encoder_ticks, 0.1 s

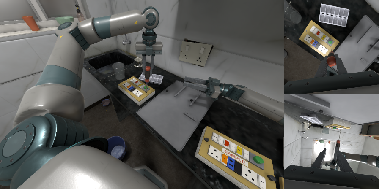R joints 81 27 -97 76 5 51 -105, 656 77 1036, -17 98 0, -98 -17 0, 46. L joints 109 51 -91 107 -75 100 -89, 558 292 1074, 0 0 -100, 55 -84 0, 29. Torso joints 660. Base. Camera 124 46 1388, 59 39 -71, 55 -84 0
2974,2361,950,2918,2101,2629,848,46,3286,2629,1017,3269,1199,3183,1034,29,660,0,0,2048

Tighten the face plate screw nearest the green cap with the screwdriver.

2974,2361,950,2919,2101,2629,848,46,3311,2632,984,3270,1210,3163,1414,19,660,0,0,2048
